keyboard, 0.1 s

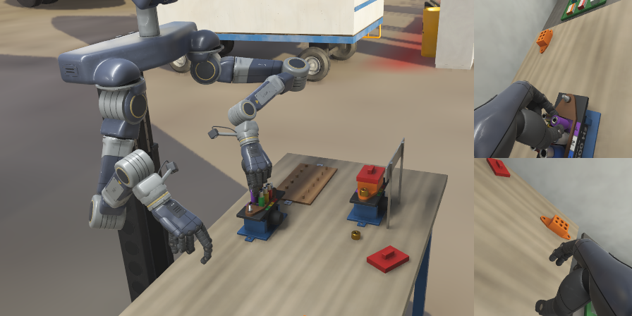R -156 661 979, 0 100 0, 88 0 -47, 69, tips 15 5 125, 24 88 126, 6 89 126, -10 40 66, -21 39 60. L 1 688 1322, 1 100 0, -29 0 96, 5, tips 16 -32 124, 16 -60 126, 6 -45 62, -10 -43 56, -22 -42 51. Base. Camera 1668, -3 40 92, 100 7 0

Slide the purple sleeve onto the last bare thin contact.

L> f2 x5
